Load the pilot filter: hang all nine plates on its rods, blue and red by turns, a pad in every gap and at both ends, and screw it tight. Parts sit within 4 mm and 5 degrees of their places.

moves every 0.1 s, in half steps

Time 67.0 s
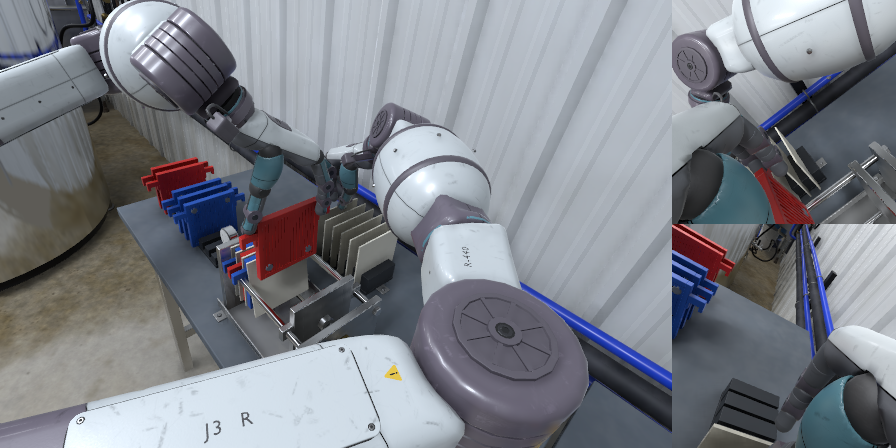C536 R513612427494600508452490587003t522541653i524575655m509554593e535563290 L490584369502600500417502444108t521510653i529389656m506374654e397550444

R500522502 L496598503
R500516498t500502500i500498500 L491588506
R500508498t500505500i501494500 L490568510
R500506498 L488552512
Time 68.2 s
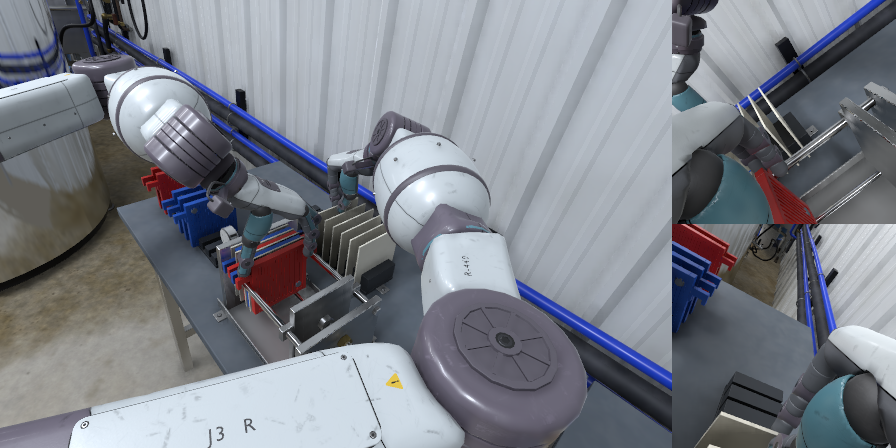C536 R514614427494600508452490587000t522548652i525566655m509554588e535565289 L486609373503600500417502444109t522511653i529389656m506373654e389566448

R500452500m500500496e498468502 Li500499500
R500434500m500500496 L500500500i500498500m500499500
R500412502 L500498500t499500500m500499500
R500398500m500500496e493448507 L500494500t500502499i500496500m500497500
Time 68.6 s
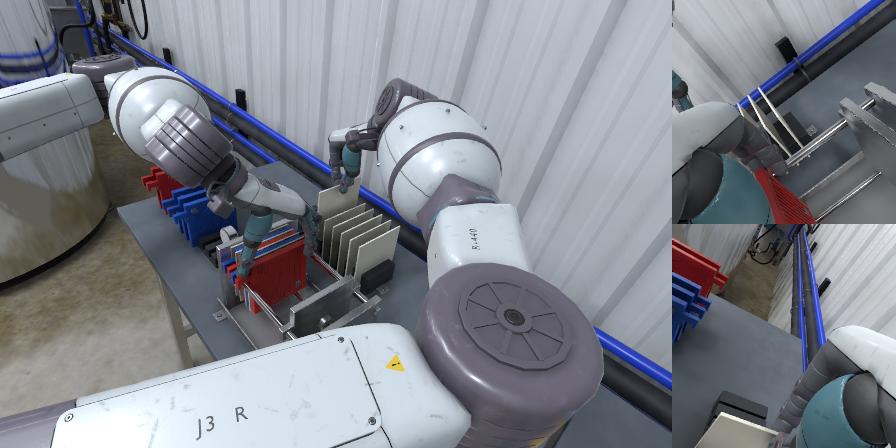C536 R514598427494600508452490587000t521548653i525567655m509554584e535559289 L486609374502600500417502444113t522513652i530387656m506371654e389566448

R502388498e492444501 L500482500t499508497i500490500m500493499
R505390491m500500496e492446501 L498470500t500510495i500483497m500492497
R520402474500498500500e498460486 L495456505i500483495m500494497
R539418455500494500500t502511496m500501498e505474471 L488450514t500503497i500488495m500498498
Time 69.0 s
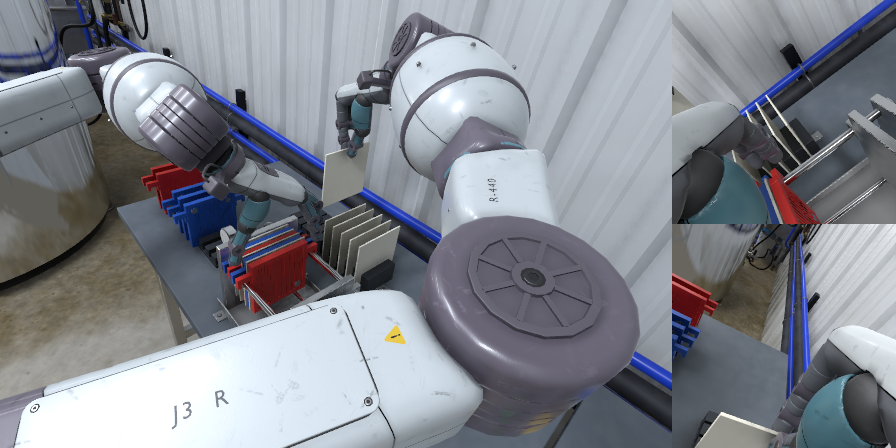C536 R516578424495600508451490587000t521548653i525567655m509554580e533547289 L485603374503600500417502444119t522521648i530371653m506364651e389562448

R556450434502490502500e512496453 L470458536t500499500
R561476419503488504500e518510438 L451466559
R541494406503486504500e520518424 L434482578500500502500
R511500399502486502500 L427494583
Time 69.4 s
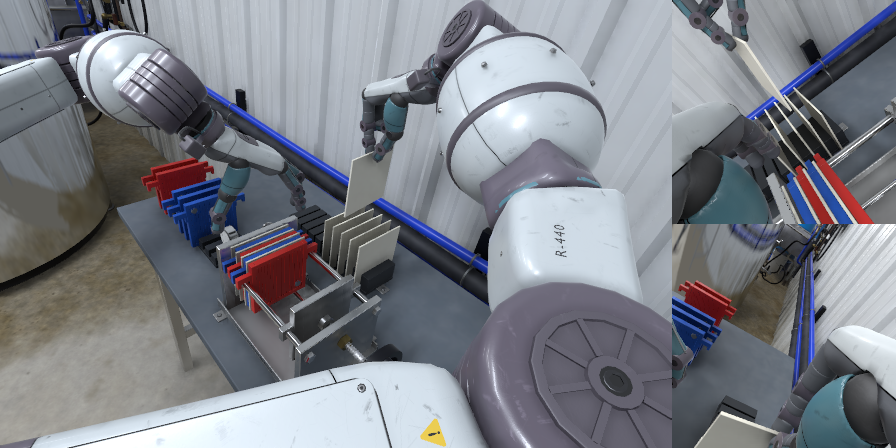C536 R527571407492599510444487582000t522549653i525567655m509555579e537549275 L476596385502600500417502444119t522520648i530365650m506364651e372560453

R475500401502486502500 L425498586e369510514
R446502406503484504500 L425502586e365512507
R428502413501484504500 L426500588502500500500e364512499
R425502417501484504500e500510429 L425504586e366512490
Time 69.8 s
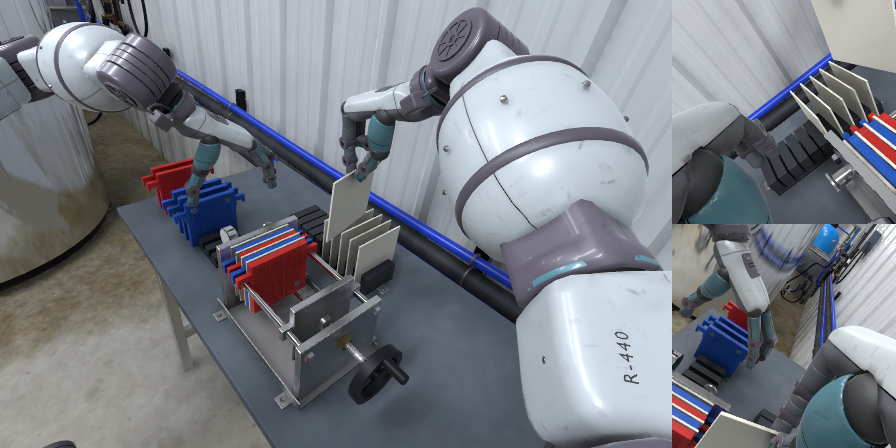C536 R517570387490599512436484575000t522549653i525567655m509555579e539552256 L459596404502600501417502444119t522520648i530364650m506363651e342563455

R422504420501484504500e500510431 L427516583e373516481
R424502422503486504500e495510436 L432530580e380518476
R431504428501486504500 L442544567500498502500e401520476
R443502441501488504500 L454544554e419514477
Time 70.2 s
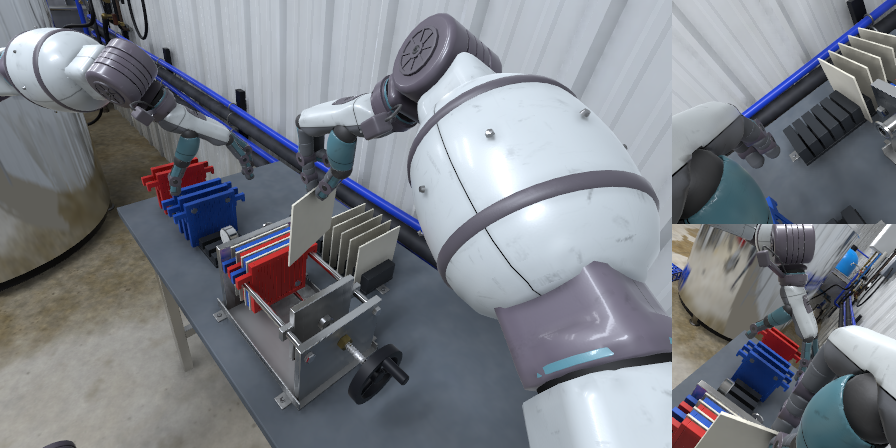C536 R499570369488598514428482567000t522549653i525567655m509555579e538554242 L444603422502600501417502444119t522520648i530364650m506363651e316567450

R460504458501492504500 L468540538502500502500
R473502474501494504500 L480526526
R485504486498496502500 L490516512
hold
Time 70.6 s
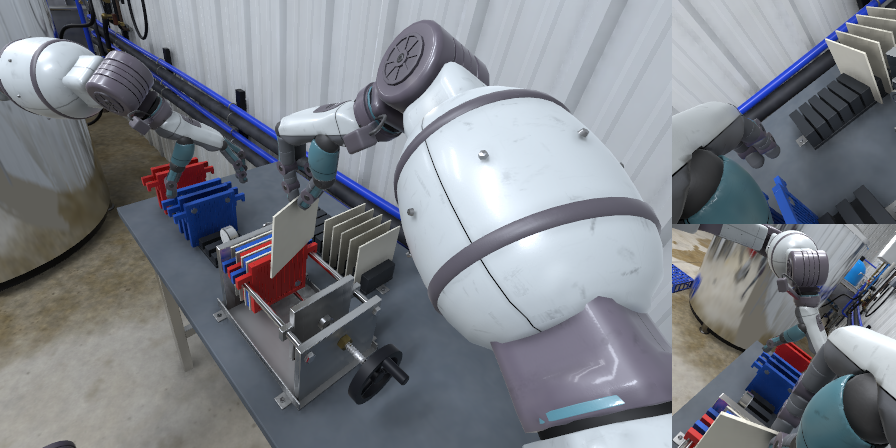C536 R495571364486598514426481565000t522549653i525567655m509555579e538556237 L440608427501600502417502444119t522520648i530364650m506363651e307568447

hold
hold
R500520500502502502500 L500518500
R498546502505502503500 L500534502
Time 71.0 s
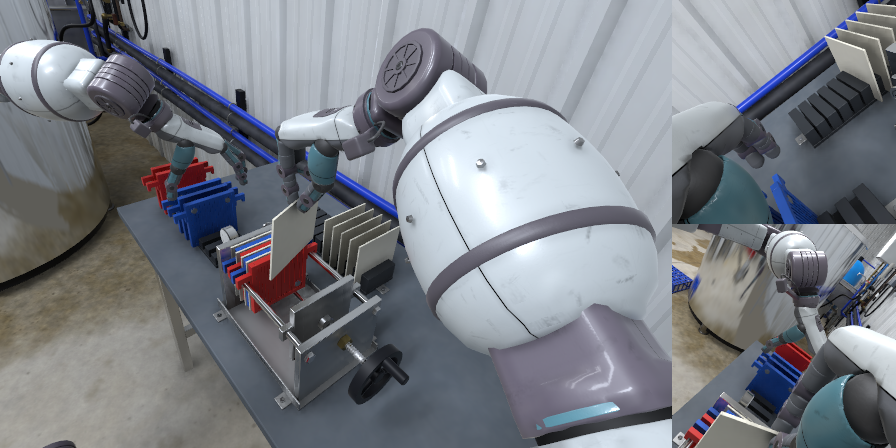C536 R494574364486598514427480565000t522549653i525567655m509555579e538557237 L439610427501600502417502444119t522520648i530364650m506363651e307569447

R495576505e500530488 L502538502
R493594509502502500500e500530488 L502530500500500498500
R490604512500516500500e499534480 L500522500
R488602512498532502500e497530468 L498516498t500499501i500501501m500501501
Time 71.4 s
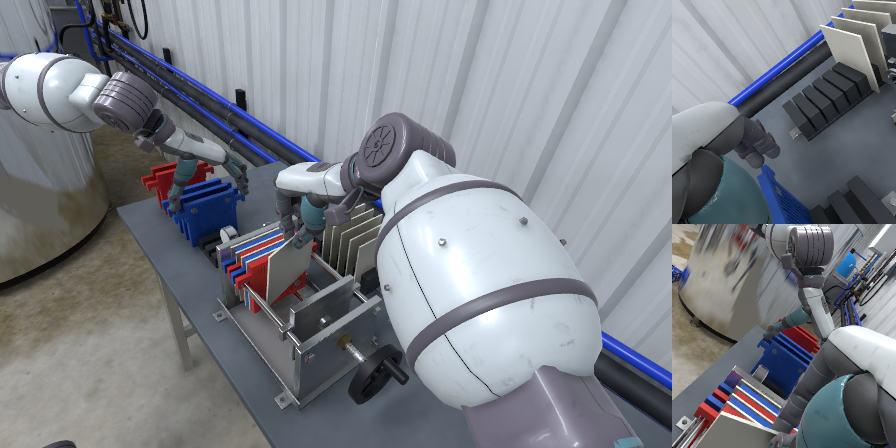C536 R493594367486598516432479571000t522549653i525567655m509555579e538564234 L440616427502600502417502444119t522520648i530364650m506363651e306571447

R489582508498538502500e494516466 L500508500t500495503i500504503m500504503
R491566506500538502500e493504471 L500506500t500492504i500507504m500508504
R493544505500530502500e496500474 Lt500490504i500510504m500510503
R496524503500520502500t502508498i501491497m500501500 Lt500489502i500511502m500511501
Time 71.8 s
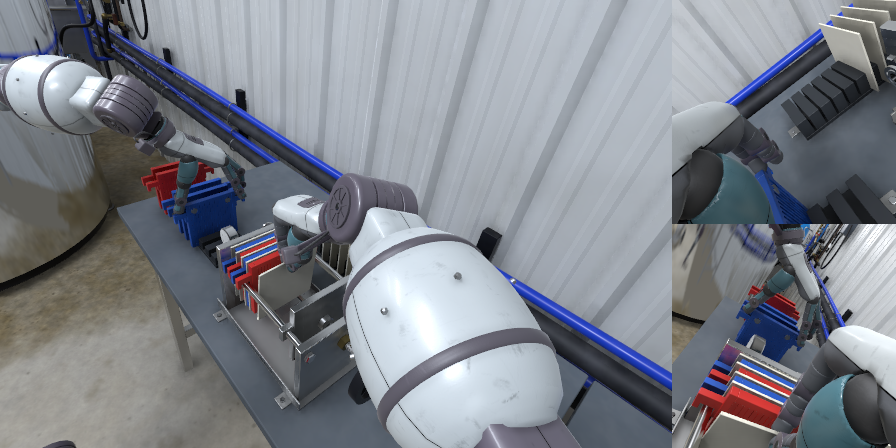C536 R491607368488598518452479585000t522549653i525567655m509555579e537566228 L440617427502600502417503444119t522512652i530373654m506373655e306571447

R498512502t500503499i500497499 Lt500492501m500505500
Rt500499500i500501500m500499500 L500500500t499500500i500499500m500500501
R500500500m500499500 Lt499497502i500499501m500502501
R500498498502500500500t500499500 Lt499492503i500504502m500504501
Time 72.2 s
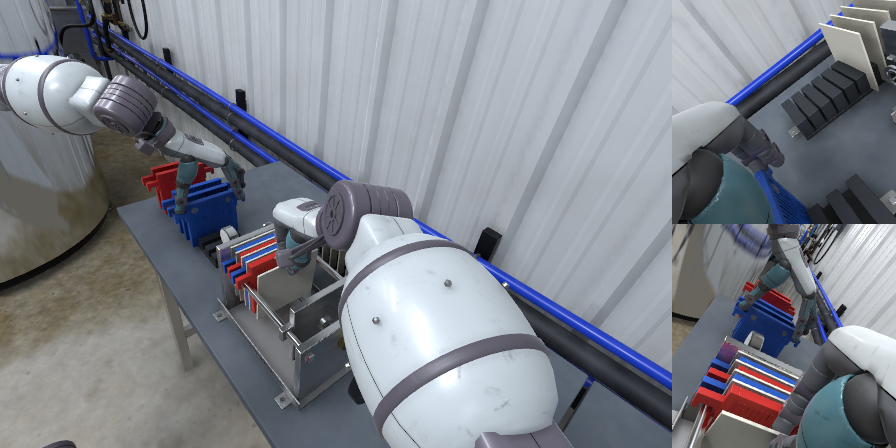C536 R491608368488598518454478586000t521547653i525569655m509555579e537566228 L440617427502600502417503444116t521511653i529376655m506373655e306572447

R501494496509492507500i500501500
R501490496518482513500t501497500i500503500 L500498500t500489503i500506501m500507500
R500490498525476514500t500494500i499507500m500500504 L502490500t500490502
R494490503525478514500t500495500i499505500m500500507 L502476500
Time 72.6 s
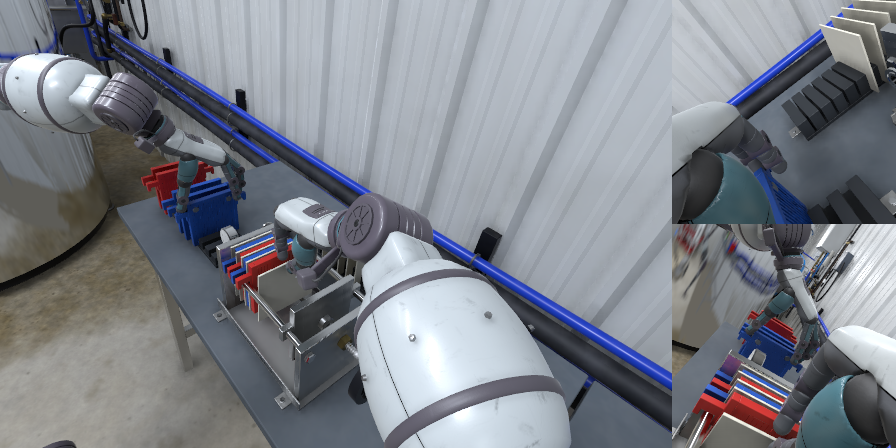C536 R490606368478593529446463575001t521543653i524573655m509554581e536572224 L440616427502600501417502444110t522507654i529384657m505371654e306571447

R486492515518484513500t500498500 L500454500t499493502m501509501
R478496524512488508500 L500432500t499493502i500501500m501510501
R479498522m500498505e506506523 L500410502t499492502e513468504
R490498514m500498505e502496514 L500394502e518462509
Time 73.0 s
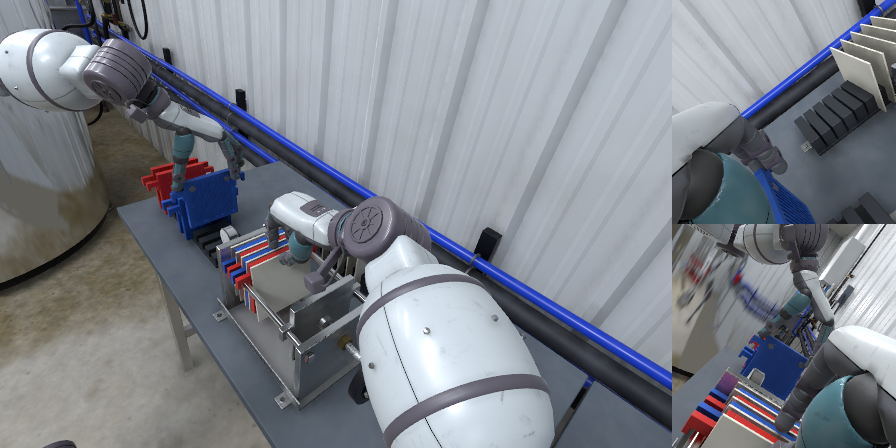C536 R487604373471589534442455569002t521542653i524575655m509553588e536578227 L440600428502600502417503444110t522509653i529385657m506372655e308567447

R497488505m500499504e501492506 L504386497e526464510
R500478502t500499500m500501502e502490500 L508388488e539464514
R508468511498502498500m500501502e504480513 L524402472e562462518
R517466526493504495500m499501502 L541418455e587460522
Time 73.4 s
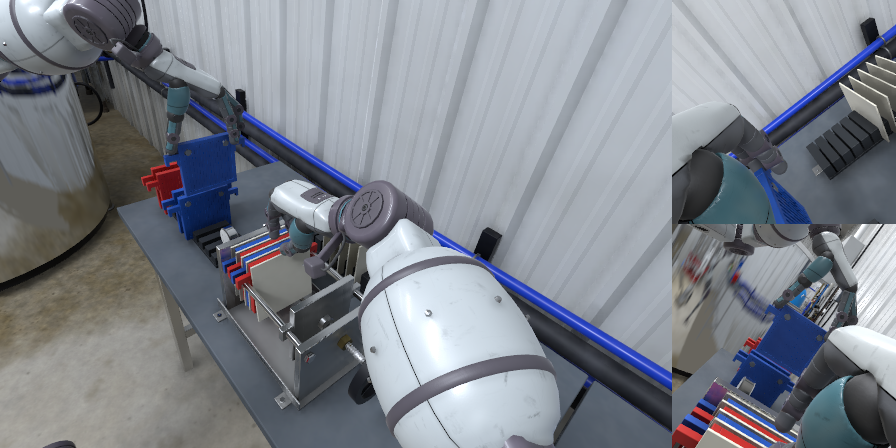C536 R487600374472590534443456569003t521541653i524575655m509553591e537575229 L442579424502600502417503444110t522508653i529385657m506372655e316560450

R531476552491506493500 L560448435
R545488574488508492500m500501501 L570476421e618466516
R553496586486510490500 L575494418e620468512
R554496590484510489500 L575498416e621470506
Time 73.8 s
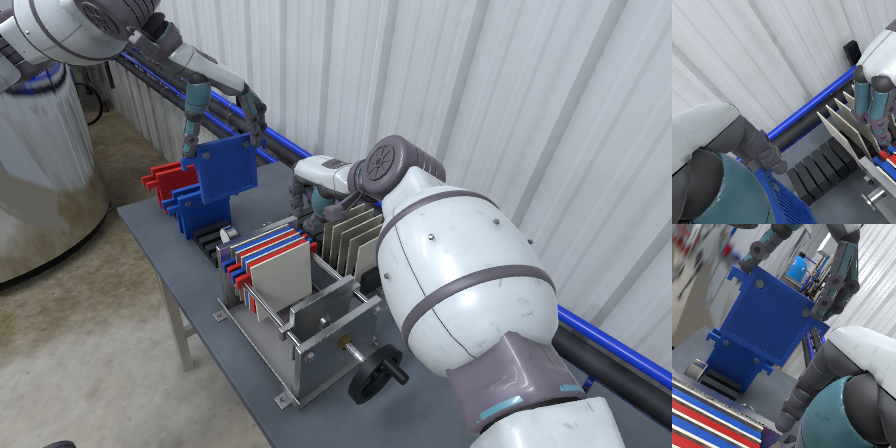C536 R496597388478594527444465576004t521541653i524575655m509554593e539569245 L456572409502600502417502444110t522508654i529385657m506372655e340552453

R554498592484510489500e503462599 L573498415500500500500e621472498
R554500592486512488500e498462598 L571500415e625474493
R554508592488512488500e492466597 L573500415e623474481
R553522588486510488500e488476597 L573500415e620474476
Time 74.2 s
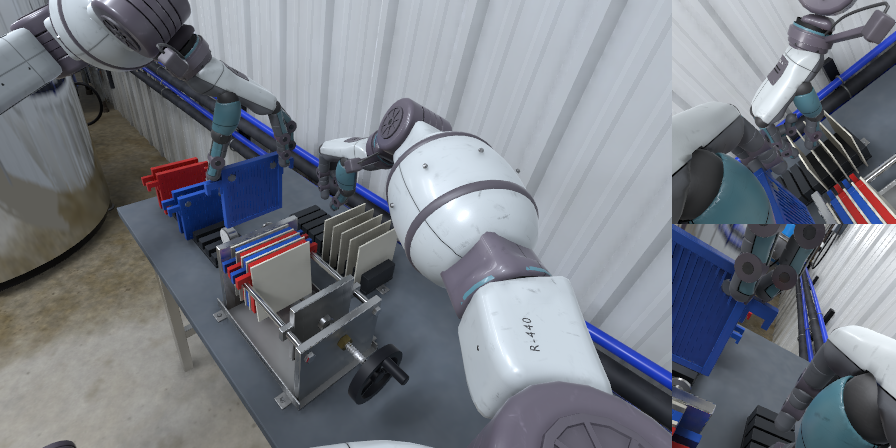C536 R509598409487598515449480583004t521541653i524575655m509555593e539562267 L474572388501600502417502444110t522508654i529385657m506372655e367546452

R546530577488508488500e486484586 L575498414e617474470
R537534563490508490500e487490569 L571500417e616478464
R528526544492508491500 L563500427e599484463
R519518529 L552498438e578484467
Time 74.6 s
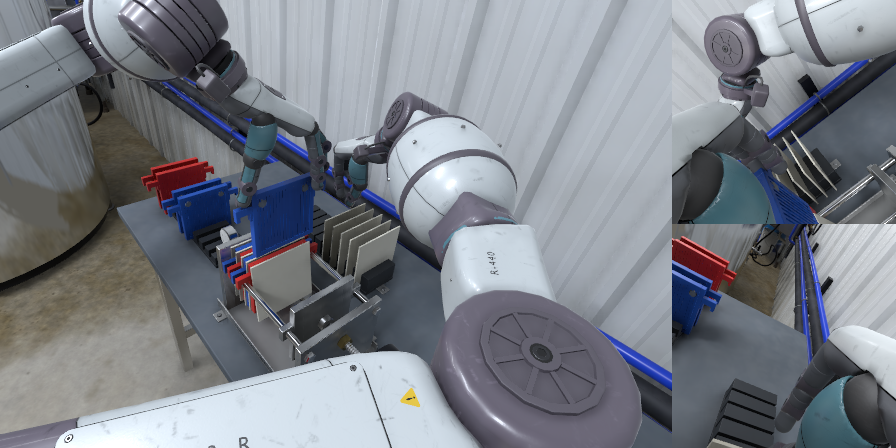C536 R517605421493599508452490587004t521541653i524575655m509555593e536559283 L489572371501600502417502444110t522508654i529385657m506372655e392541444

R509508515499502496500 L537498455
R501506504 L523498470
L510498486
hold
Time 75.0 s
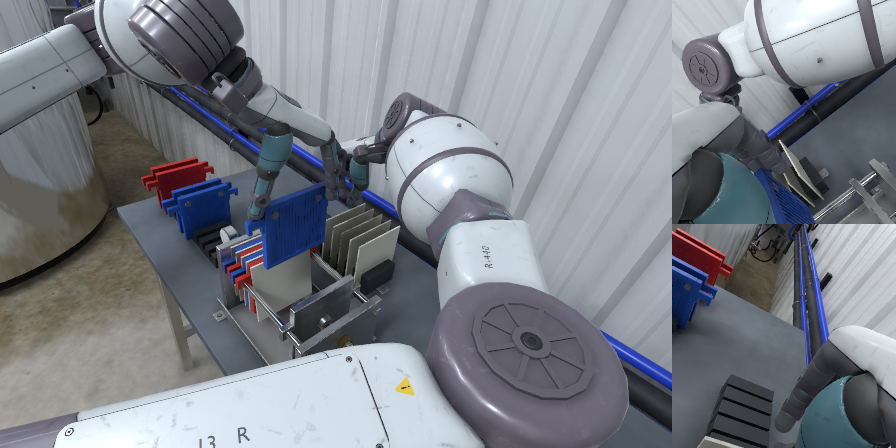C536 R518606422494600508452491587004t521541653i524575655m509555593e536559285 L493572365502600502417502444110t522508654i529385657m506372655e401539440

R500500500 Lt498492502
hold
R500504500 L500504500
R502520500 L498522500
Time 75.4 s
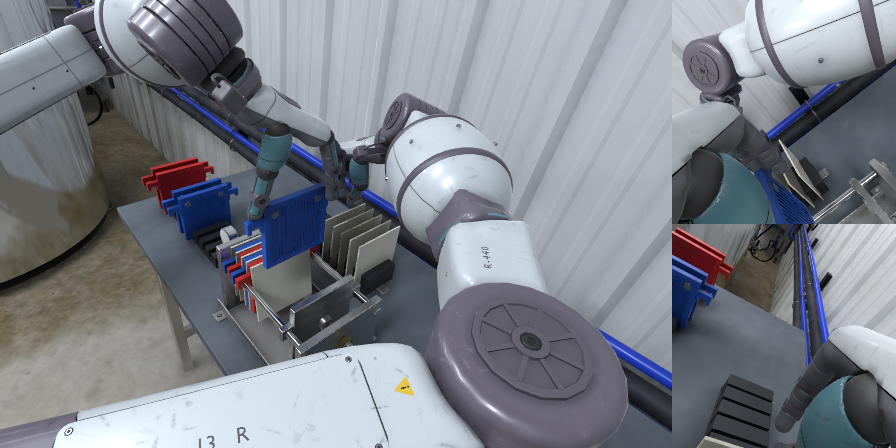C536 R518606422495600508452491587004t521541653i524575655m509555593e536559285 L493573366502600502417503444110t521508653i529385657m506372655e400540440

R502536500 L494546501498502502500
R502538502 L496574501e498538511
R500532502 L498594502e499544508
R500522500 L496598503
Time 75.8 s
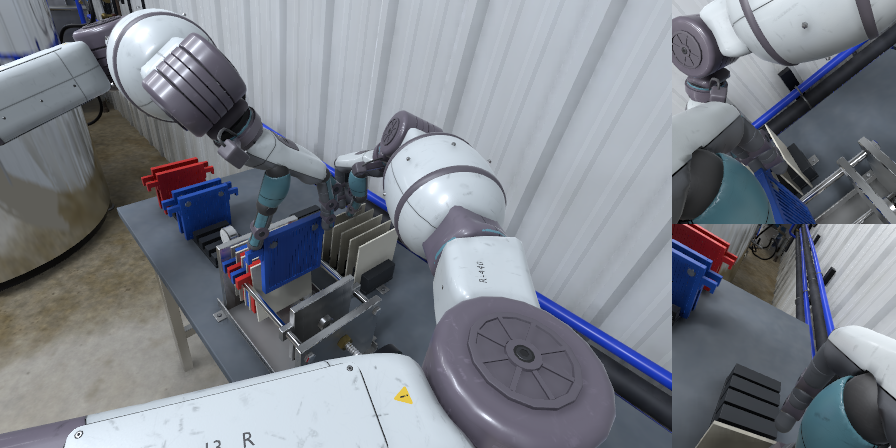C536 R518614422495600508452491587004t521541653i524575655m509555593e536563285 L492590366501600501417501445110t521508653i529385657m506372655e400547442

R500516498t500501500i500498500 L491590506
R500508500t500504500i501494500 L490570510
R500506498 L490550510e484526511
R502502498t500504500i501494500 L490536512
